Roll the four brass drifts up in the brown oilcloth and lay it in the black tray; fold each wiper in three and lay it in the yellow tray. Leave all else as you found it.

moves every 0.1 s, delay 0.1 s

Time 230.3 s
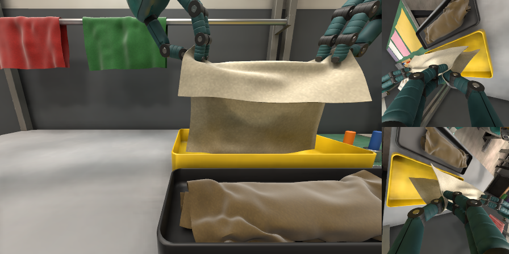C513 R557482310439579501430446454000t500497646i512504647m488503647e620423241 L501482310561579502429554545000t500505645i512497646m488496647e397457288 E500513

Re511516503
Re511518503
Re509516503
Re508515503 Le500497499
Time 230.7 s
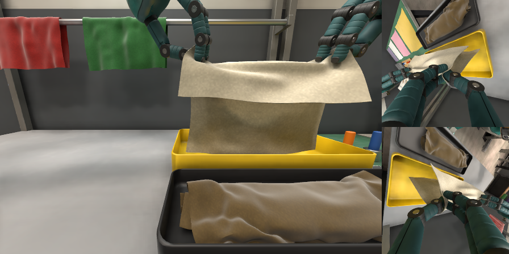C513 R557484308439579501429446455000t500497646i512504647m488503647e623431239 L502484308561579501430554546000t500505645i512497646m488496647e397460287 E500513

Re507513503
R500500500e505511503
Re504509502
Re504510502
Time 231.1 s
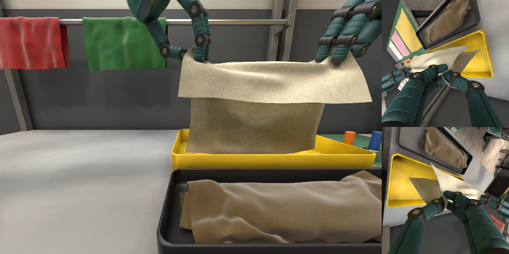C513 R557484308439579501429446455000t500497646i512504647m488503647e626437241 L502484308561579501430554546000t500505645i512497646m488496647e397459287 E500513

hold
Re503509503
hold
Re503508502
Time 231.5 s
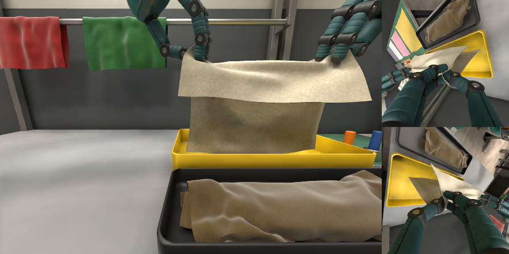C513 R557482310439579501429446454000t500497646i512504647m488503647e628438244 L501482310561579502429554545000t500505645i512497646m488496647e397457288 E500513

hold
Re503509502
hold
Re502507502
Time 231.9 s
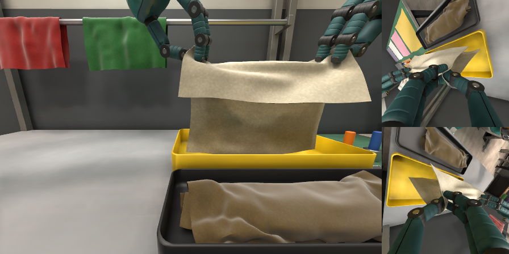C513 R557484308439579501429446455000t500497646i512504647m488503647e629443242 L502484308561579501430554546000t500505645i512497646m488496647e397459287 E500513

hold
Re502507502
hold
hold
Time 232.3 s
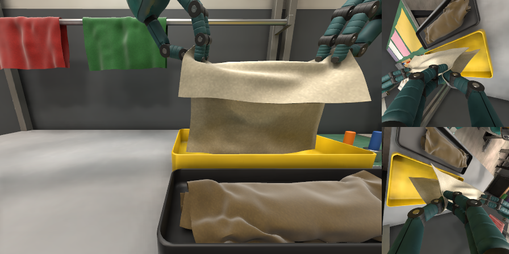C513 R557484308439579501429446455000t500497646i512504647m488504647e629446243 L502484308561579501430554546000t500505645i512497646m488496647e397459287 E500513

hold
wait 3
R500500501 L500500501 B499500500
R500500504 L500500504 B497500500
R500500506 L500500506 B494500500
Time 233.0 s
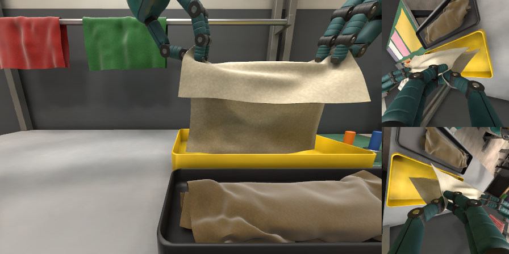C513 R557484308439579501429446455000t500497646i512504647m488504647e630446243 L502484309561579501430554546000t500505645i512497646m488496647e397459287 E500513

R500500508 L500500508 B491500500
R500500511 L500500511 B488500500
R500500512 L500500512 B487500500
R500499513 L500500513 B486500500
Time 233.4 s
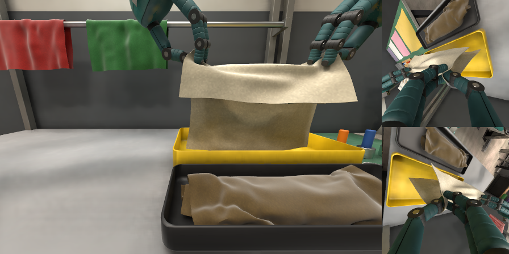C513 R556483310439579502429446456000t500497646i512504647m488504647e626446243 L501483311561579500430554547000t500505645i512497646m488496647e398459287 E500513

R500499515 L500500515 B485500500
R500500515 L500500515 B485500500
R500500513 L500499513 B486500500
R500500512e495505511 L500500512 B488500500
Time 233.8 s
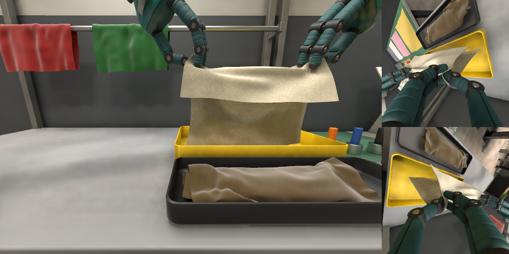C513 R558483320439579502429446455000t500497646i512504647m488504647e626446252 L502483320561579500430554546000t500505645i512497646m488496647e401459292 E500513

R500501510e496505509 L500500510 B490500500
R501501508 L500500508 B492500500
R500499505 L500500505 B495500500
R500500503
